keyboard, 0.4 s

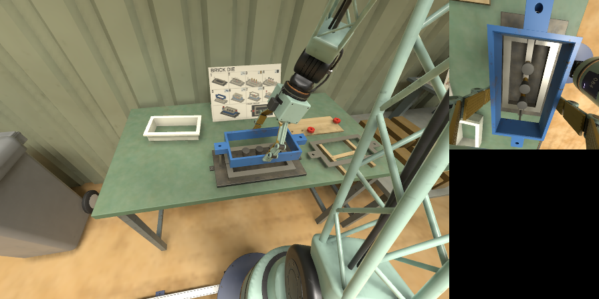R 152 512 494, -32 95 -4, 15 1 -99, 159. Base. Head -11 48. Camera 648, 0 74 67, 100 0 0

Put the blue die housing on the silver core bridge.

> d1 f8 x11
